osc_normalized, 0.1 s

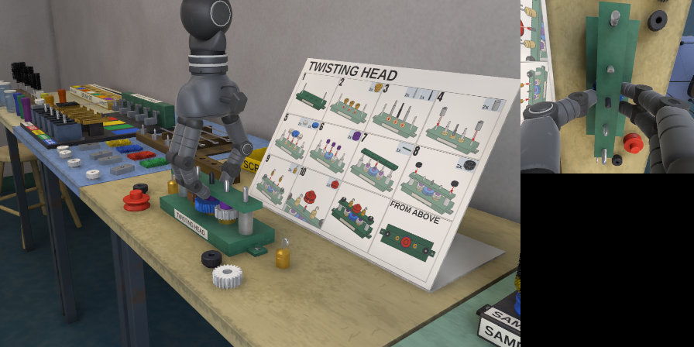R 606 28 77, 1 -1 -100, -99 -14 0, 28, tips 0 -25 175, 15 26 178, -15 26 177. Base. Camera 316 -657 334, 46 83 -31, 88 -48 0

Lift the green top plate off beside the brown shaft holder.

[0.001, 0.000, 0.043, 0.000, 0.000, 0.000, 0.82, 0.000, 0.000, 0.000, 0.000, 0.000, 0.000, 0.000, 0.000, 0.000, 0.000, 0.000, 0.000]
